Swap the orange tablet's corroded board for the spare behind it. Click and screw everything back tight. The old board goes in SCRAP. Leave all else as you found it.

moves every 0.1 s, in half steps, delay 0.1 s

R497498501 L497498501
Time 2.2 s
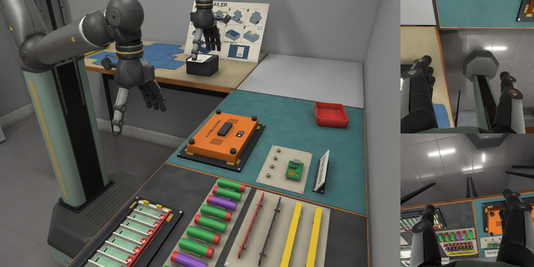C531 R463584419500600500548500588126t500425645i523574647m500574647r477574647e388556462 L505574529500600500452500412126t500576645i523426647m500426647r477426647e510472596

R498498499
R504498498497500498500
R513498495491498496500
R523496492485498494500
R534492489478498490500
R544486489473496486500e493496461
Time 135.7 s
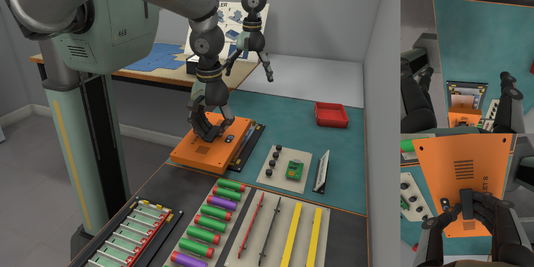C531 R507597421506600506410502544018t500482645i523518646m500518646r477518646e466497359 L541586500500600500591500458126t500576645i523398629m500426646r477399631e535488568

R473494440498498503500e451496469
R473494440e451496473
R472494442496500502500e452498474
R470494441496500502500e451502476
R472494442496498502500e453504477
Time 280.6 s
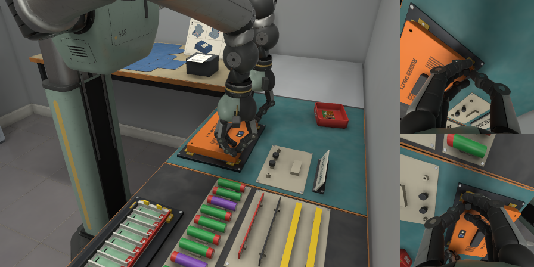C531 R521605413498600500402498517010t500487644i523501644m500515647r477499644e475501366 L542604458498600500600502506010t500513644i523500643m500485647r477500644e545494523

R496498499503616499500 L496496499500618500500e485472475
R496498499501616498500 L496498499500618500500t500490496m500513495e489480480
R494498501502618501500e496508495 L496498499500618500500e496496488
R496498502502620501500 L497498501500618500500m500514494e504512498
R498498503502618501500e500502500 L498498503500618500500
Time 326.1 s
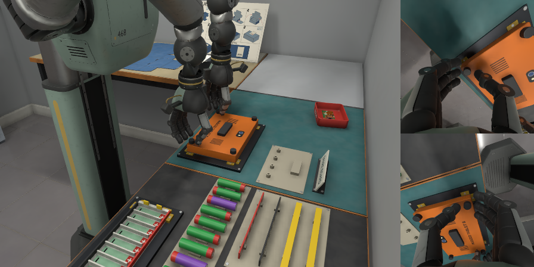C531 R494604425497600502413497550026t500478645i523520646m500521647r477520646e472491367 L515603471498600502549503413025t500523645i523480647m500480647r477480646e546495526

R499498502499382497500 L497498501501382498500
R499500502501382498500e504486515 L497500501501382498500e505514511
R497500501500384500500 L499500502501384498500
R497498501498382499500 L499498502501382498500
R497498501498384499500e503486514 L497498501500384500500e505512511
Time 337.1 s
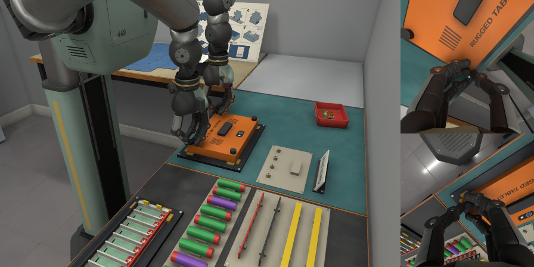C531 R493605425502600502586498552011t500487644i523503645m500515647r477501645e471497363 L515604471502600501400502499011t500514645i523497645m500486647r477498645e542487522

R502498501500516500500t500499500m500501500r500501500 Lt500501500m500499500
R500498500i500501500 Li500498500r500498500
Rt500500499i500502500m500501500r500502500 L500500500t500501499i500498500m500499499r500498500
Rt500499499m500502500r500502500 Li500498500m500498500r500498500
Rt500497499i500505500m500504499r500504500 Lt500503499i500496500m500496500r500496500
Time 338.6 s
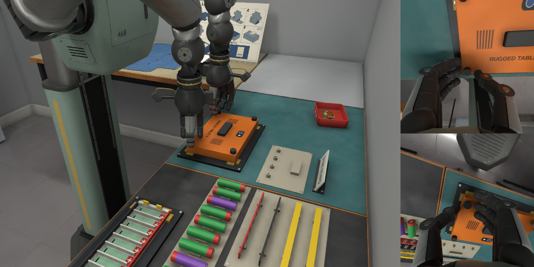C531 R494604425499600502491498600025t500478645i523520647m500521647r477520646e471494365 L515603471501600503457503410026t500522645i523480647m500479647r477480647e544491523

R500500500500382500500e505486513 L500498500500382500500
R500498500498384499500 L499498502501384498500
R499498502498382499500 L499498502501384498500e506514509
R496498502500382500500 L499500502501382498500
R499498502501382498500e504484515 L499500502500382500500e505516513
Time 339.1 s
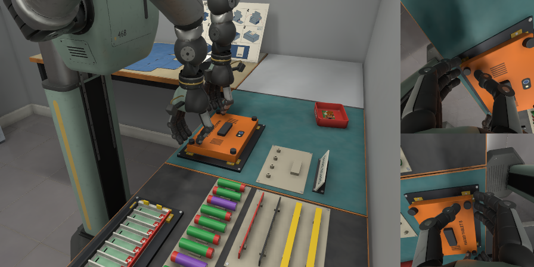C531 R494604425497600501407497536025t500478645i523520647m500521647r477520646e472491368 L515603471498600502562503422025t500522645i523480647m500479647r477480647e546495526

R499500502501382498500 L497500501500382500500
R497498501498382499500 L497498501502382501500
R497498501498382499500e506484516 L497498501502382501500e505514511
R499498502500382500500 L499498502501382498500
R498500503501382498500e501486513 L498498503501382498500
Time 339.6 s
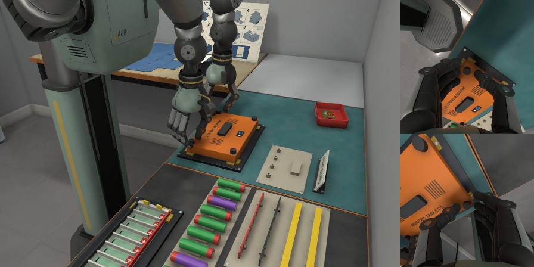C531 R494604425498600498427497432025t500478645i523520647m500521647r477520646e474486372 L515603470496600500598504522025t500522645i523480647m500479647r477480647e547499529

R497500501501382498500 L497500501501382498500
R497498501498384499500t500503500i500497500m500496500r500497500 L497500501501382498500t500496500i500504500m500504500r500504500e503506502
R497498501498382499500t500504500i500495500m500494500r500495500 L497498501500382500500t500495500i500505500m500505500r500506500
R497500501500384500500t500504500i500495500e497488505 L497498501500384500500t500495500i500505500m500505500
R497502501500382500500t500504500i500495500m500494499r500495500 L497502501502382501500t500495500i500506500m500505500r500506500
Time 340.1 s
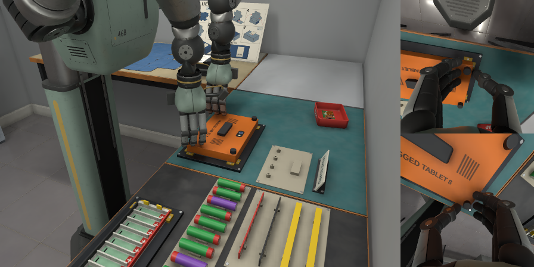C531 R494604425500600497530497405020t500480645i523518647m500518647r477518646e474482375 L515603471499600497523503597020t500520645i523483647m500482647r477482647e548502531

R497502501501410498500t500504500i500495500m500494499r500495500 L497504501502410501500t500495500i500506500m500505500r500506500
R499502502501456498500t500504500i500495500m500499500r500495500 L497502501500458500500t500495500i500506500m500505500r500506500
Rt500504500i500495500r500495500 L497500501501490498500t500500499i500506500m500501500r500506500
Rt500499500i500495500r500495500 Li500506500r500506500
Ri500495500r500495500 L500500500500500500500t500498499i500501499m500503499r500501499
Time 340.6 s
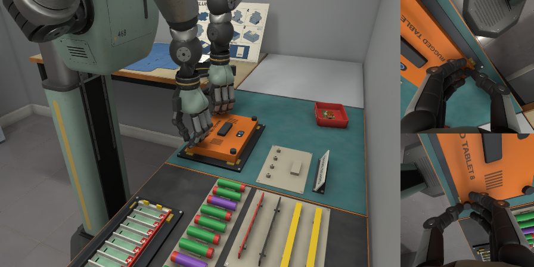C531 R494605425502600499581498442013t500484645i523511647m500515647r477511647e473481376 L515604471500600498460502592013t500516645i523491647m500485647r477491647e549505530

Ri500495500r500495500 Lt500492498i500502498m500506498r500502498
Rt500504499i500499499m500497499r500499499 Lt500486495i500504497m500508497r500504497
Rt500510497i500498498m500494498r500498498 L497500501t500484493i500506497m500510496r500506497
R497500501500508500500t500514494i500496497m500491497r500496497 L498500499498508499500t500485494i500504498e498494499
R498500499500550500500t500514495i500495498e503502502 L499498497498550499500m500511496r500502499e497490501
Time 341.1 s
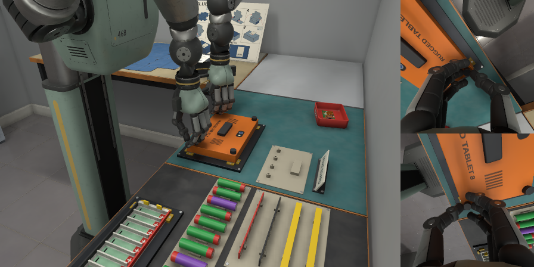C531 R494605425502600499581498441012t500485644i523506646m500515647r477506646e473481376 L515604471500600498460502592010t500513644i523497644m500485647r477497644e549505530

R500498500500594500500m500490497r500496499 L499498497500594500500t500487495m500512496
R500498500501614503500t500512495m500489496 L499500497499614502500t500488495
R499500497502618501500i500498500m500488496e503514492 L499500497499618502500e499490502
R499500497500618500500t500512495 L498498496497618501500
R499500497500618500500r500499500 L497498498497620501500
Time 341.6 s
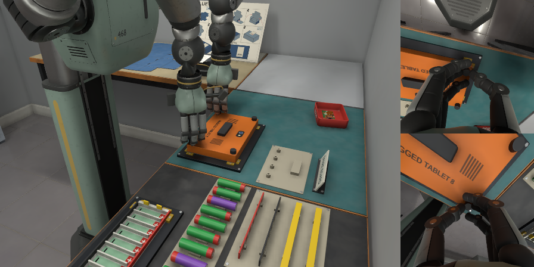C531 R494605426500600498513498401010t500487644i523501644m500515647r477501644e474483375 L515604471498600498539502592010t500512644i523498643m500485647r477499643e548502531

R498500496500618500500e499516487 L497500498500618500500e497486491
R498498496500618500500m500487496 L497500498500618500500
R497498498501618503500 L496498499500620500500
R497500498501616503500e496516485 L496498499499616502500e496486488
R497500498500618500500t500513494i500499499m500487495 L496500499499616502500
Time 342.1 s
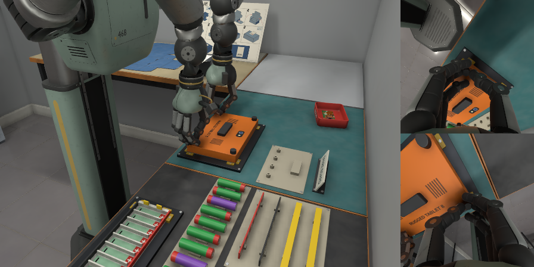C531 R494605426497600499416497446010t500487644i523500644m500515647r477500644e474488371 L515604471497600500600503504010t500512644i523498643m500484648r477499643e547499529

R494500498500620500500 L496498502498618499500m500514495
R494500498500618500500r500499500e494516484 L496498502498620499500e493482485
R496500499502616501500 L496500502500618500500
R494500501502618501500e493514485 L498498503500618500500
R494498501501618503500 L498498503500618500500
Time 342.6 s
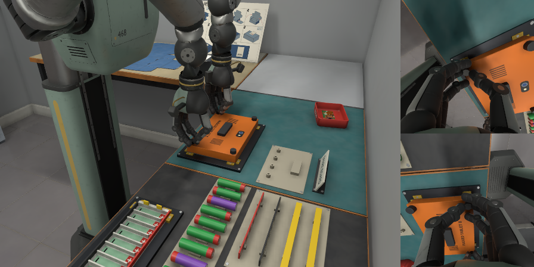C531 R494605425498600502414497551010t500487644i523499643m500515647r477499644e472492367 L515604470498600502547503412010t500512644i523498643m500485648r477499643e546495525

R496498502499618502500 L499500504499618502500e492484490
R496500502500618500500t500512495 L499498504499618502500
R496500502500616500500m500486495e496516488 L499498504498616499500
R498498503502618501500 L502500504498618499500
R498498503502618501500e499508497 L502498504500618500500
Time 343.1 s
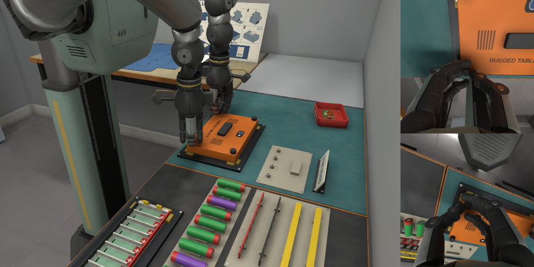C531 R494605425500600503509497600010t500488644i523499643m500515647r477499644e471496364 L514604470501600502441502419010t500512644i523498643m500485648r477499643e544490522

R499500504500618500500 L502498504498618499500
R499500504500618500500 L501500506497616501500e493486503
R499498504502610501500t500509496m500489496 L500500507499610502500t500491496m500510496
R501498503500568500500t500503499m500496499 L502500508500568500500t500497499m500503499
Rt500499500m500501500 L503500507501522498500t500501500m500499500
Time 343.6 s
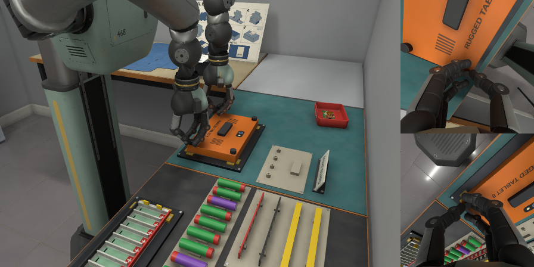C531 R493605425502600501593497537010t500488644i523499643m500515647r477499644e471498363 L514604470502600499401502515008t500512644i523498643m500486647r477499643e542486522

Ri500501500r500501500 Lt500501500i500499500m500499500r500499500
Rt500499500i500502500m500501500r500502500 Lt500501500i500498500m500498500r500498500
Rt500499500m500502500 Lt500501500m500498500
R499500504t500497500i500504501m500504500r500504501 Lt500503500i500496500m500496500r500496500
R499500504500500500500t500493500i500511502m500506500r500510502 Lt500507500i500489502m500494500r500489502
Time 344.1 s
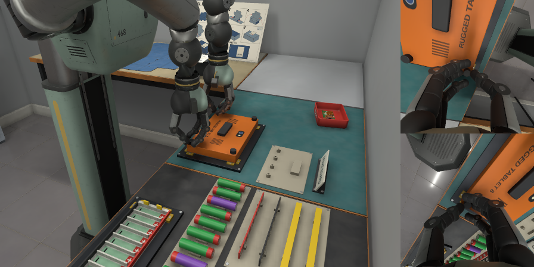C531 R494605425502600501596497528014t500485645i523500643m500517648r477500644e471499363 L515604470502600500403502525014t500515645i523497643m500484647r477497643e542486521

R499498502500490500500t500490499i500517502m500506499r500517502 L501500503500488500500t500509500i500486503r500485503
R497494501500470500500t500491500i500515502m500506499r500515502e496490502 L499496502500468500500t500508500i500488503m500498500r500487503
R497494501500454500500t500497500i500510502m500502499r500511501 L497494501500454500500t500503500i500492501m500500499
R499496502500448500500t500501501i500505502m500499500 L497496501500450500500t500499500m500501499r500496501
R500498500500448500500t500502500i500503501m500497500 L500498500500448500500i500497500
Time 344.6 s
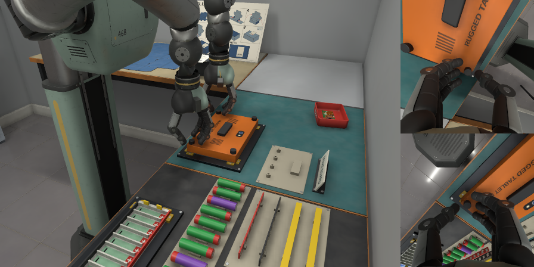C531 R494604425502600501589498546031t500476645i523517646m500524647r477518646e471497363 L515603471502600500400502505027t500524645i523482646m500479647r477482646e542487522

R498498499500448500500m500497500 L500498500500448500500r500498500
R497498501498448499500t500501500e499494502 L497498501501448498500e501500496
R499498502498448499500 L497500501501448498500
R499498502500450500500 L497500501500450500500
R499500502500448500500 L499498502500448500500
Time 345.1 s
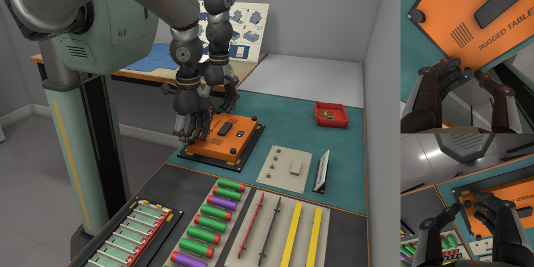C531 R494604425501600502555498583026t500477645i523520647m500521646r477520646e471496363 L515603470502600502410502456025t500522645i523480646m500480647r477480647e543488522

R499500502500448500500t500503500i500496500m500497500r500497500e501492503 L499498502501448498500t500497500i500502500m500503500r500503500
R499498502500450500500t500505500i500495500m500495500r500496500 L497500501500450500500t500495500i500504500m500505500r500505500
R497500501498450499500t500505500i500495500r500496500 L497500501500450500500m500505500r500505500
R497504501500448500500t500505500i500494500m500495500r500495500 L499502502501448498500t500495500i500504500m500505500r500505500e502508497
R499504502500458500500t500505500i500494500m500495500r500495500 L499504502501458498500t500495500i500504500m500505500r500505500
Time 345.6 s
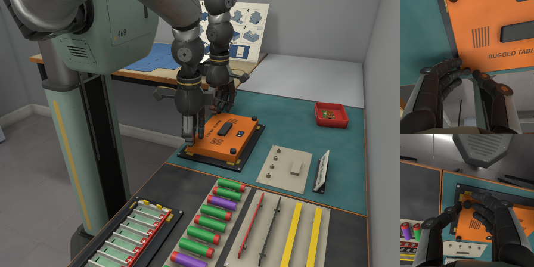C531 R494604425500600502509498600018t500481645i523516647m500517646r477517646e471495364 L515603470501600502442502419017t500518645i523483646m500483647r477483647e544490523

R500502500501480498500t500505500i500494500m500495500r500495500 L500502500500480500500t500495500i500504500m500505500r500505500
Rt500502500i500494500m500501500r500495500 Lt500501500i500504500m500500499r500505500
R497500501500500500500t500499500i500494500r500495500 L499500502500500500500i500504501r500505500
R499500502i500495499r500495500 Li500504501r500505500
Rr500495500 Li500505500r500505500
